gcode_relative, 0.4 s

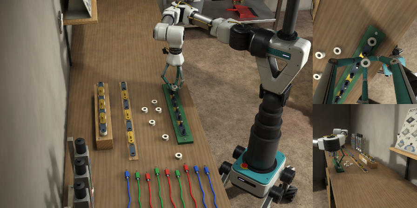R 313 -406 68, 0 0 -100, -71 71 0, 22, tips 0 -16 199, 15 9 199, -16 10 199. Base. Camera 1627 476 1185, -63 -48 -61, -60 80 0

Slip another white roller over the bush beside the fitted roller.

G91 G1 X-1.7 Y-9.6 Z-2.4 A0.0 B0.0 C0.0 S7.3
